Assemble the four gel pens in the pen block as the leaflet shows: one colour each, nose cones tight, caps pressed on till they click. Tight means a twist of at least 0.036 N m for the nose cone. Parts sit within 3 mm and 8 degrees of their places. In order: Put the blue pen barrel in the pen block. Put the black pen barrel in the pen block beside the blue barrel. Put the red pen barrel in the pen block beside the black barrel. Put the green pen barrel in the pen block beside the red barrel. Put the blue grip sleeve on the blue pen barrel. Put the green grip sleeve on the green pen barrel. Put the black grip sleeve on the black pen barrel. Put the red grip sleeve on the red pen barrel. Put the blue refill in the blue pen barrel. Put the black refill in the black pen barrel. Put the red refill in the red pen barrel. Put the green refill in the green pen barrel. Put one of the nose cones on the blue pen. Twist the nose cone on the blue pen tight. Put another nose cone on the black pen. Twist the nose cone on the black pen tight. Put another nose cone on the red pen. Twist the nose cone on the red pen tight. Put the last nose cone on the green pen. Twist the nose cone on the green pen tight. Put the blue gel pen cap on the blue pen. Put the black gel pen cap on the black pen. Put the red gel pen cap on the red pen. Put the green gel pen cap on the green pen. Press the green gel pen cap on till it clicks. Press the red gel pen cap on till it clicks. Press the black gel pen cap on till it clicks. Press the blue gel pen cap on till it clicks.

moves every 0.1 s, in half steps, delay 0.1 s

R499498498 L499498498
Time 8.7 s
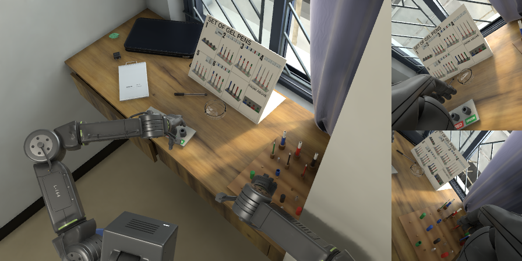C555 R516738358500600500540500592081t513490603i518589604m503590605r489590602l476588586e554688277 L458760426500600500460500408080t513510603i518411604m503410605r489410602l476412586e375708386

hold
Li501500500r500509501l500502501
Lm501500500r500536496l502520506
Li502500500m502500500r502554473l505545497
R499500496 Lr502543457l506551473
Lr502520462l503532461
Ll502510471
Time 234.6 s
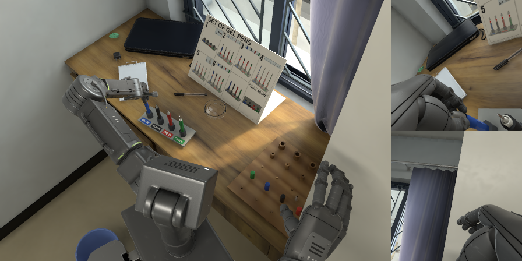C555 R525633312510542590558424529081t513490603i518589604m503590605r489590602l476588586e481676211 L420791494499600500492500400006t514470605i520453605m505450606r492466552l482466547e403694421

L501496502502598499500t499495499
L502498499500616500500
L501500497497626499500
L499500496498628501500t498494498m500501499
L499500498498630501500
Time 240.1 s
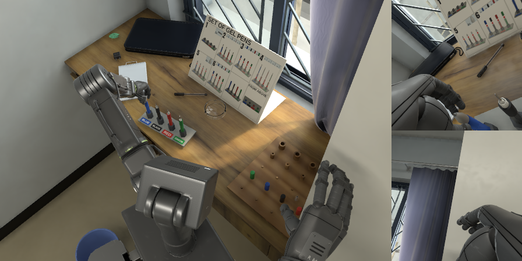C555 R525633313510542590558424529081t513490603i518589604m503590605r489590602l476588586e481676211 L419791495501600501479501402020t513478604i520445605m505445605r491466554l482468549e403694421

L504498499501380502500r500500501
L503496503503372503500t500498500i500502500m500502500
L503496503501368504500t500495500i500505500m500505500
L503496503501370502500i500505500
L504498501501400502500t500496500i500505500m500505500
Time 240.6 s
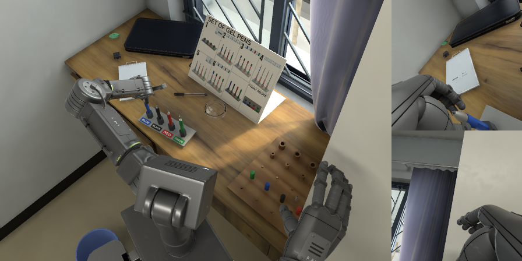C555 R525633312510542590558424529081t513490603i518589604m503590605r489590602l476588586e481676211 L420791494501600500562499421014t513474604i520448605m505448605r491466555l482467550e402704424

L502498499501442502500t500496500i500505500m500505500
Lt500496500i500505500m500505500
Lt500501500i500506500m500500499
Lt500497499i499502499m500502499
Lt500494498m500503498r500500499l500499499
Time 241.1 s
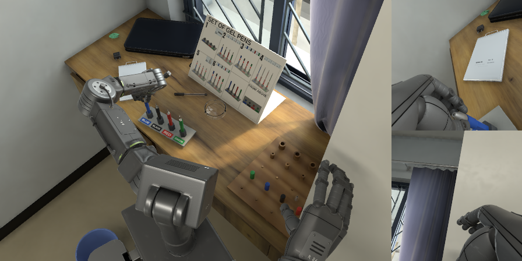C555 R525633312510542590558424529081t513490603i518589604m503590605r489590602l476588586e481676211 L420791494500600500585500447008t513473605i521454606m505451606r491466555l482467550e405708427

L502500499501502502500m500504499r500500498
L502498499500518500500r500500497l500500498
L501498497500542500500i500502500l500500498
L499498498500574500500
L499498496500602500500
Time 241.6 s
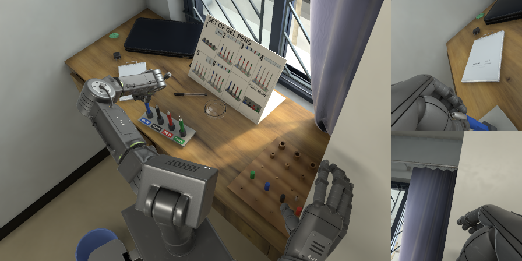C555 R525633313510542590558424529081t513490603i518589604m503590605r489590602l476588586e481676211 L420791495500600500577500436007t513472604i520453606m505452606r491466553l482467547e403705425

L499498496500620500500
L499498496500626500500
L499498496502610499500
L499498498502588499500
L499498498500568500500
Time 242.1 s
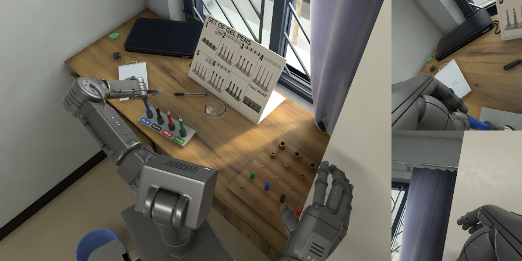C555 R525633312510542590558424529081t513490603i518589604m503590605r489590602l476588586e481676211 L420791494500600500513500401006t513472604i520453606m505452606r491466552l482467547e399698420

L500496500500560500500
L501496502502564499500e577466542
L503498501502584499500
L504498499499606498500
L501500496497622499500
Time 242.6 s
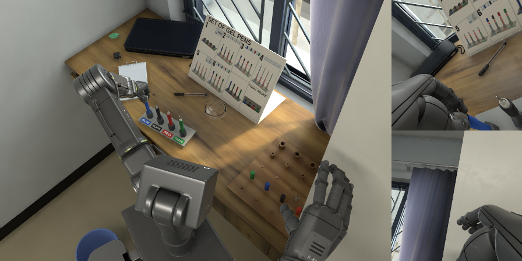C555 R525633312510542590558424529081t513490603i518589604m503590605r489590602l476588586e481676211 L420791495499600501463501407006t513472605i520453606m505452606r491466552l482467547e411691426

L501500496497628499500t499495499i499503499m500501500r500499499
L499500496498630501500
L499500496500612500500t499497499i500502499
L496500495500562500500t500499500i500501500m500501500r500501500
L499500496500502500500t500501500i500499500m500500499r500501501
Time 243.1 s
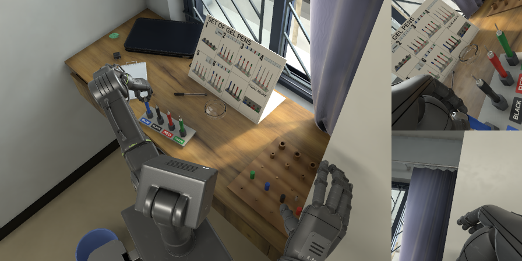C555 R525633312510542590558424529081t513490603i518589604m503590605r489590602l476588586e481676211 L420791495500600500404500470007t513472605i520453606m505452606r492465552l482467547e414706432

L501498497500440500500t500502500i500498500m500499499
L503496497500398500500t500502500i500497500m500497500
L501496496500376500500t500502500i500497500m500497500
L498498494500374500500t500505500i500492500m500493500r500500501l500500501
L496498495498392501500t500503500r500500502
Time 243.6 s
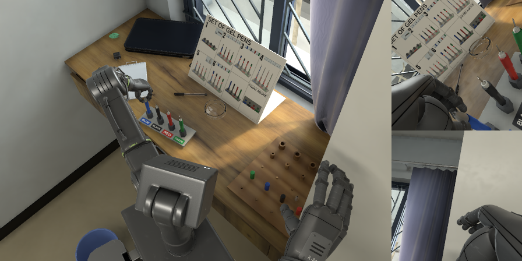C555 R525633312510542590558424529081t513490603i518589604m503590605r489590602l476588586e481676211 L420791495501600501427501432013t513475605i520450606m505449606r492466552l482467547e414695429

L496500495498414501500t500501500i500496500m500496500l500500501
L499498496498430501500r500500502l500500501
L501500496500436500500t499499500l500500501
L502500495498424501500e412544451
L504500494498410501500l501500501
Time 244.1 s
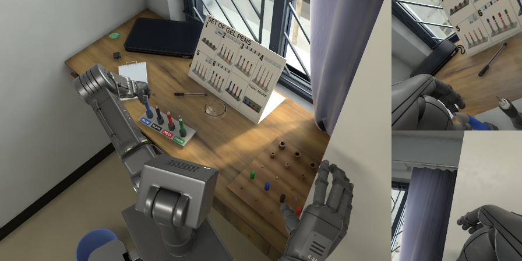C555 R525633313510542590558424529081t513490603i518589604m503590605r489590602l476588586e481676211 L419791495500600501475501403020t513477605i520444606m505444605r492467555l482467549e408691424

L504498499501392502500
L503494503503380501500
L504494505503370501500t500493500i500507500m500505500
L505496502501366502500
L504498501501388502500t500493499i499508499m500506499
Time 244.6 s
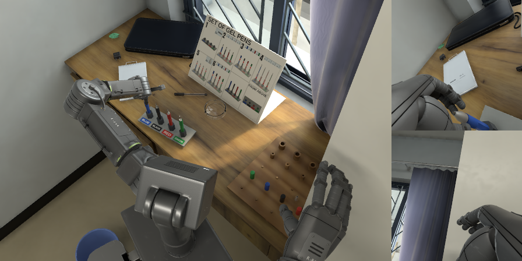C555 R525633312510542590558424529081t513490603i518589604m503590605r489590602l476588586e481676211 L420791494501600500557499418014t512474605i521447606m505447606r492467555l482467549e401704423

L503498497499430503500t500493499i499508499m500506499
Lt500498500i500504500m500501500
L499498498t501495498i499502499m500501499r500500499
Li499501499r500500498l500500499
Lt502492498i499503499m500504499l500500498
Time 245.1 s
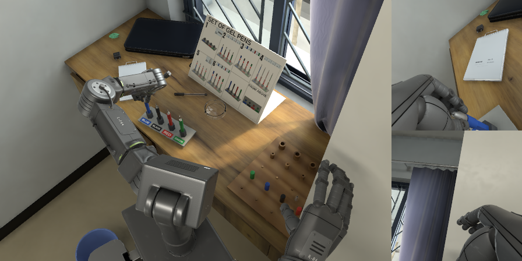C555 R525633312510542590558424529081t513490603i518589604m503590605r489590602l476588586e481676211 L420791494500600500585499447007t512471605i520453606m505449605r492466555l482467549e405708427

Lt502493499r500500498
L502498499503512501500
L501498497503534501500
L499498498500564500500
L499498496500594500500
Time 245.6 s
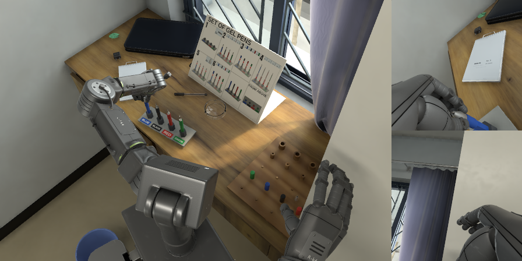C555 R525633313510542590558424529081t513490603i518589604m503590605r489590602l476588586e481676211 L420791495500600500579500438006t513470605i520452606m505450606r492467553l482467548e403706425

L499498496500614500500
L499498496500626500500
L499498496500614500500t499494498r500499499l500500499
L499498496500586500500
L499498498502560499500
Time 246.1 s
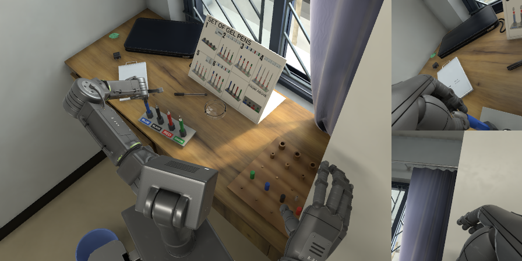C555 R525633312510542590558424529081t513490603i518589604m503590605r489590602l476588586e481676211 L420791494500600500511500401006t513470605i520453606m505450606r492466552l482467547e399697420

L502498499500546500500
L502498499500540500500
L500498500500538500500
L501498502502540499500
L501498502502562499500
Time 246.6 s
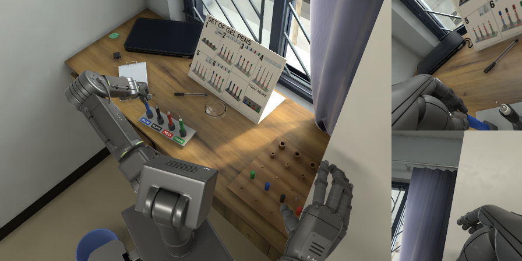C555 R525633312510542590558424529081t513490603i518589604m503590605r489590602l476588586e481676211 L420791494500600500481500402006t512470605i520453606m505450606r492466552l482467547e405693422

L503498501502590499500
L501498497500614500500
L501500496498626501500
L499500496498630501500
L499500498498626501500t500493498i500502499m500501499
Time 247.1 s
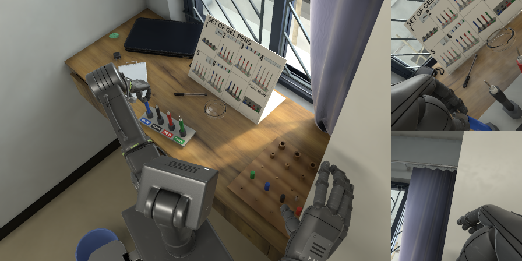C555 R525633312510542590558424529081t513490603i518589604m503590605r489590602l476588586e481676211 L420791495500600501420501440006t513472605i520454606m505451605r492466552l482467547e416700431

L497500497498586501500t500497500i500501500m500501500
L496500495498530501500t499500500i499500500m500499500
L499498496500466500500t499502500i499499500m500498500
L501498497500420500500t500502500i500499500m500498500
L501498496500392500500t500503499i500498499m500497500
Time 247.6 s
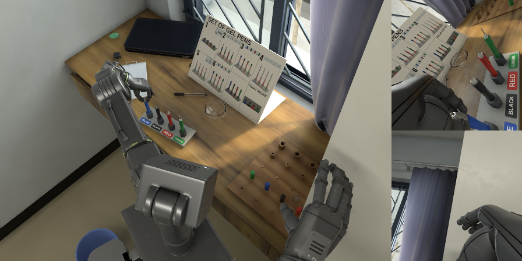C555 R525633313510542590558424529081t513490603i518589604m503590605r489590602l476588586e481676211 L420791495501600500405501470010t512473606i520452606m505450605r492466552l482467547e415704432

L499498496500380500500t500504499i500495499m500495500
L497498497500376500500t500505499i500492499m500494500r500500502l500500501
L497498497501378502500t500503500i500494500m500497500
L498498494498398501500t500501500l500501502
L498500490496426501500t500499500r500500502
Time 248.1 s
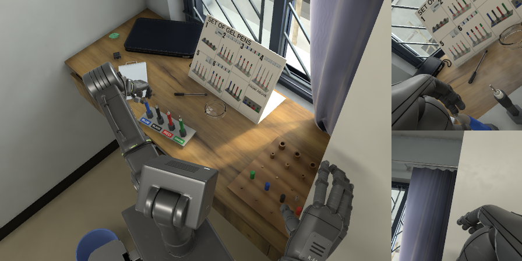C555 R525633312510542590558424529081t513490603i518589604m503590605r489590602l476588586e481676211 L420791495501600502453502412021t512478605i520445605m505444605r492466553l482467547e414692428

L503500490496450499500l500500501
L502500495498460501500l501500501
L504498499500462500500
L504498501501462502500l500500501
L504498501501452502500
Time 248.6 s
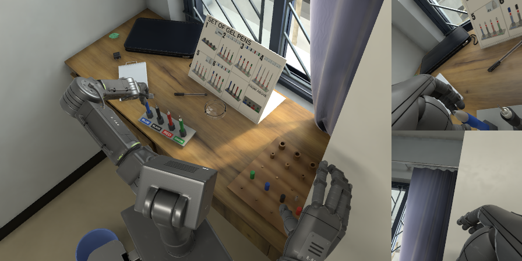C555 R525633312510542590558424529081t513490603i518589604m503590605r489590602l476588586e481676211 L419791494501600500497500400020t512477605i520444605m505444605r492466555l482468549e398698418

L504498501501428502500
L503498501500402500500t500495500i500505500m500505500
L503498501500386500500t500494500
L502498499500394500500i500506500m500505500
L503498497501428502500t500495500i500506500m500505500
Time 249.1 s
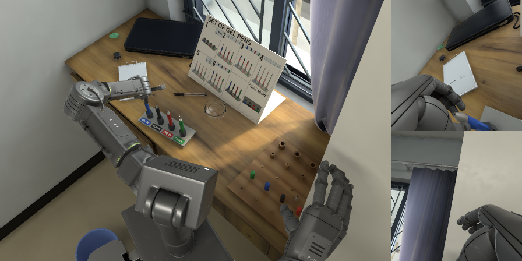C555 R525633312510542590558424529081t513490603i518589604m503590605r489590602l476588586e481676211 L420791494501600500554499416012t512473605i520448605m505449605r492466555l482467550e400705422

L503498497501464502500t500495500i500506500m500505500
Lt500499500i500501500
Lt501495498i499502499m500502499l501500499
Lt501494498r500500498l501499498
Lm500501499
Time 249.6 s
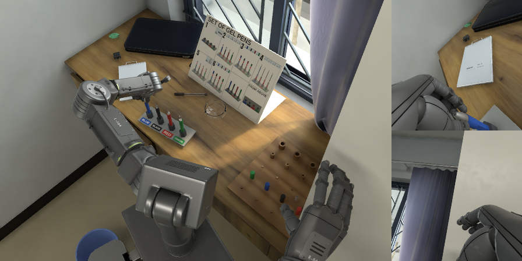C555 R525633312510542590558424529081t513490603i518589604m503590605r489590602l476588586e481676211 L420791494500600500572500431008t512472605i520452606m505452606r492466555l482467550e402707424

Lt501495499m500501499r500500498
Lt501493498i500504499m500503498r500500498l500500499
Lt502490497i499505498m500504498r500500498l500500498
L501498497500504500500r500500498
L501498497500520500500t502489497i499506498m500505498r500500498l500500498
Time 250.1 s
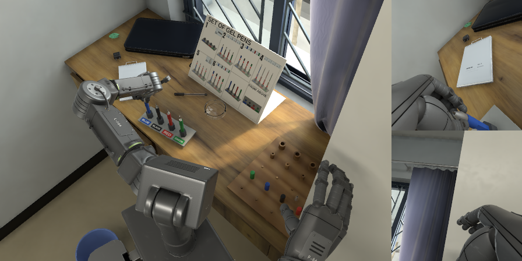C555 R525633312510542590558424529081t513490603i518589604m503590605r489590602l476588586e481676211 L420791494500600500572500431006t512471605i520452606m505451605r492466552l482467547e402707424

L501498497500540500500r500500498l500500498
L501498497500562500500r500500498
L499498498500578500500m499505498r500500498l500499498
L499498498500588500500t501488496i498507498
L499498498500592500500t501487495i498508497m499505497r500499498
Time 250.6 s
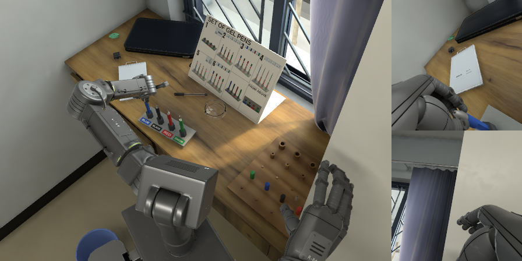C555 R525633312510542590558424529081t513490603i518589604m503590605r489590602l476588586e481676211 L420791494500600500543500410005t513470605i521452606m505453605r492466549l482466544e398702420

L501498497500594500500t500487495m500505498l500499499
L501500496499588498500e518462504
L500496500502570499500r499499499
L498494505506552500500e571450538
L501496504504542501500e582458543
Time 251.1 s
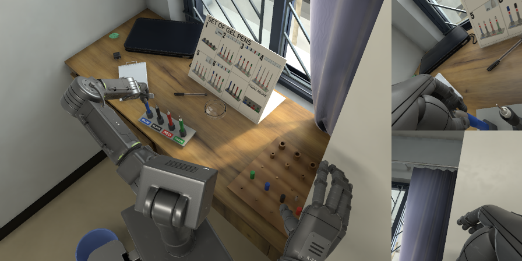C555 R525633312510542590558424529081t513490603i518589604m503590605r489590602l476588586e481676211 L419791494500600499483499401004t515469604i521451606m505453605r492465547l482465543e403694421

L504498499500538500500t497488496m500504498r500499500
L505498496497540499500
L503498497497554499500t495487496m500502499
L501498497499572498500
L501498497500586500500
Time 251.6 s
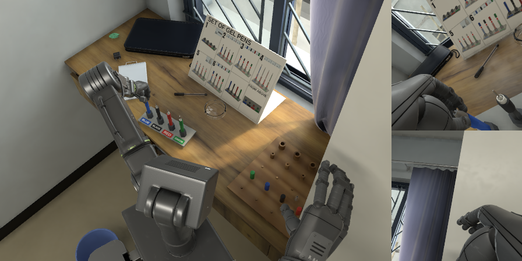C555 R525633312510542590558424529081t513490603i518589604m503590605r489590602l476588586e481676211 L420791495500600501452501412004t516470605i521452606m505454605r492464547l482465543e414692428

L501498497500592500500t494487495
L501500497500594500500
L501498497498588501500
L501498496498562501500
Li497510496m500499500
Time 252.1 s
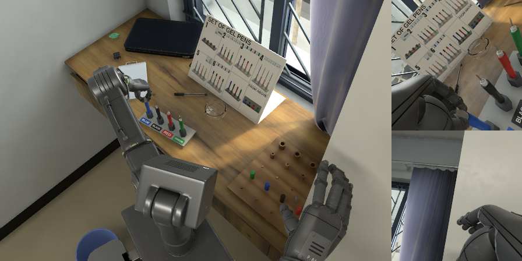C555 R525633312510542590558424529081t513490603i518589604m503590605r489590602l476588586e481676211 L419791495500600501409500459002t510469604i521451606m505456604r492464547l482465543e415703432

L501498496500512500500t502491497m500498501
Lt504495498i498508497m500501499
Lt505496499m500501500
L501498497t504497499i499506498m500499500r500500501l500501501
Lt503497500i499504499m500499501
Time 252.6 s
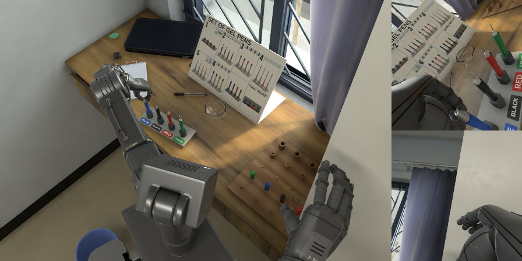C555 R525633312510542590558424529081t513490603i518589604m503590605r489590602l476588586e481676211 L419791495500600500406500467003t509469604i520451606m505456604r492464547l482465543e415705432

Lt501498500i500501500m500499500l501500500
Lt499500500i500499500r500500499l500499499
Li500499500
Lt500502500i500498500m500498500
Lt501502500i500498500m500497500
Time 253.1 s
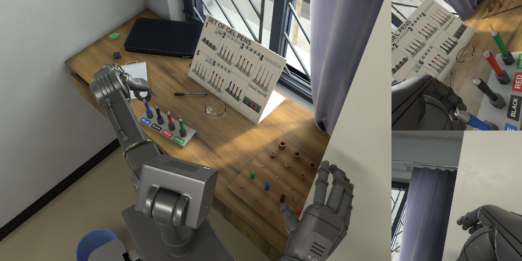C555 R525633312510542590558424529081t513490603i518589604m503590605r489590602l476588586e481676211 L419791495500600500406500467006t508471604i520449606m505454604r492464547l481465542e415705432

Lt501506500i500495500m500493501r500500501l500500501
Lt502506500i500495500m500492501r500502503l500501502
Lt503505500m500493501r500502505l501502505
Lr500501503l501501503
Lt502501500m500498500r500502503l501501504
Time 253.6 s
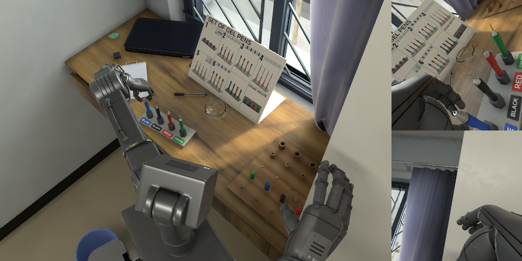C555 R525633312510542590558424529081t513490603i518589604m503590605r489590602l476588586e481676211 L419791495500600500406500467020t511477604i520444606m505445605r492466551l482466546e415705432

Li500500499r500501503l500501503
L501498497500492500500
L504498499500456500500
L504498499500414500500r500500501l501500501
L501498497502382499500
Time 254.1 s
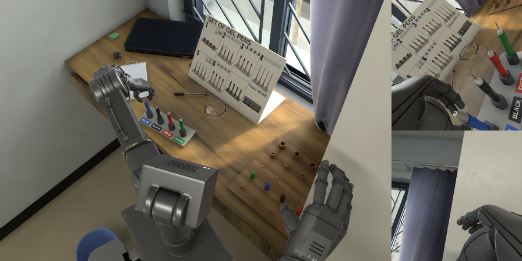C555 R525633313510542590558424529081t513490603i518589604m503590605r489590602l476588586e481676211 L420791495500600500414500449021t512478604i520444605m505444605r492467554l482467549e415700431

L498498494500372500500r500499501
L497498492500396500500
L497498492498428501500
L499498496498452501500
L499498498500462500500
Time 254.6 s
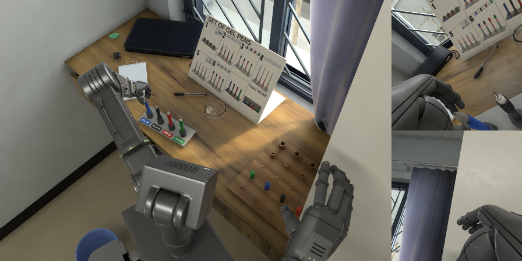C555 R525633312510542590558424529081t513490603i518589604m503590605r489590602l476588586e481676211 L420791494500600500466500406021t512478604i520444605m505444605r492466555l482467550e411691426

L502498499500464500500
L503500497500464500500
L502500495498466501500
L503500497498450501500
L504498499500420500500
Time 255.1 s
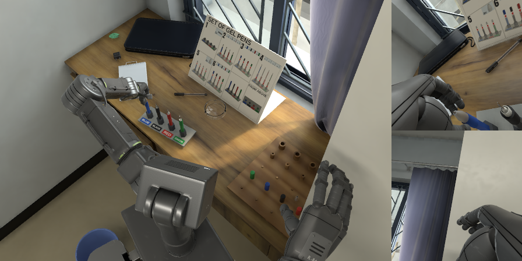C555 R525633312510542590558424529081t513490603i518589604m503590605r489590602l476588586e481676211 L419791494500600499493499400021t512478604i520444605m505444605r492466555l482467550e399697419

L504498501503410501500
L504496501503434501500
L503496501503466501500
hold
hold
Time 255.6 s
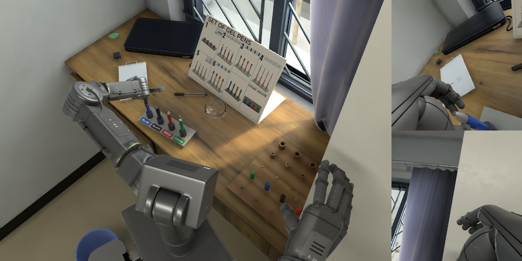C555 R525633313510542590558424529081t513490603i518589604m503590605r489590602l476588586e481676211 L420791494500600500534500406021t512478604i520444605m505444605r492466555l483467550e397702419

hold
hold
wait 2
L503498497
hold
hold
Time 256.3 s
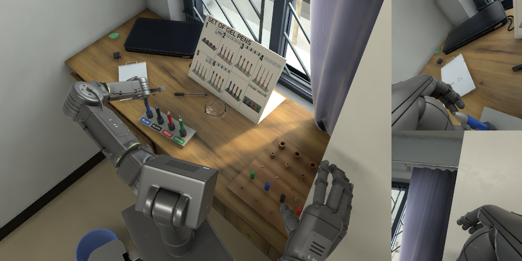C555 R525633312510542590558424529081t513490603i518589604m503590605r489590602l476588586e481676211 L420791494500600500534500406021t512478604i520444605m505444605r492466555l483467550e397702419

L501498497
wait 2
L501480497
L501460497
L504432494
L511416490500502500500
L530420476500506500500
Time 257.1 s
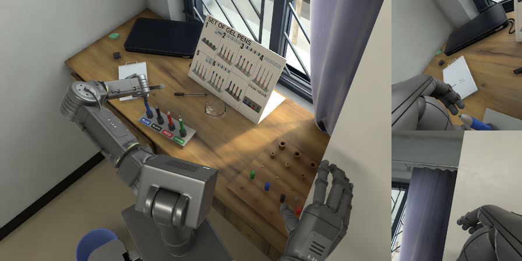C555 R525633312510542590558424529081t513490603i518589604m503590605r489590602l476588586e481676211 L420784494500600501534500406021t512478604i520444605m505444605r492466555l482467550e395698416

L548436463498510501500
L574462445498516501500
L590484433500522500500
L604504424500528500500
L609514420500532500500
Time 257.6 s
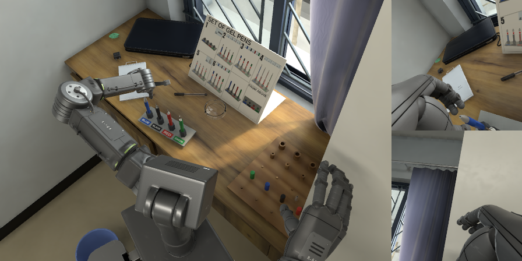C555 R525633312510542590558424529081t513490603i518589604m503590605r489590602l476588586e481676211 L433774485500600501524501403021t512478604i520444605m505444605r492466555l483467550e394693413

L612520416500534500500
L614522416499536498500
L612522416499536498500
L612522416497536499500
L612522416497536499500
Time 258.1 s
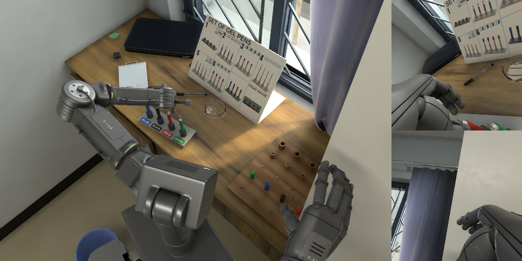C555 R525633312510542590558424529081t513490603i518589604m503590605r489590602l476588586e481676211 L453778469500600501503501400021t512478604i520444605m505444605r492466555l483467550e396696416

L612522416500534500500
L610522415500534500500
L610520417500534500500
L610520417499536498500
L610522417499536498500
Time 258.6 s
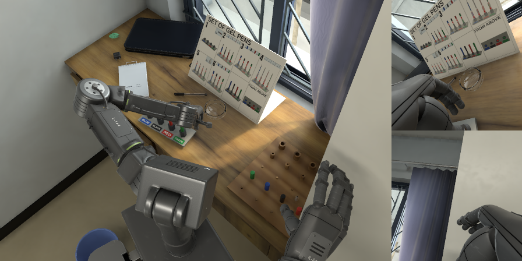C555 R525633312510542590558424529081t513490603i518589604m503590605r489590602l476588586e481676211 L479783450499600501475501403021t512478604i520444605m505444605r492466555l483467550e406708427

L610522417499536498500
L611522415500534500500
L611522415500534500500
L612520416500534500500
L610520417499534498500e604580522
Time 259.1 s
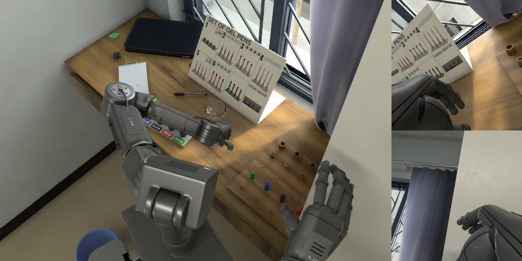C555 R525633312510542590558424529081t513490603i518589604m503590605r489590602l476588586e481676211 L500787435500600501454500411021t512478604i520444605m505444605r492466555l483467550e419723435

L610520417499536498500e611562517
L610520417499536498500e619544512
L610520417500536500500e622536507
L610520415500534500500e623536498
L608522416500534500500e623526491
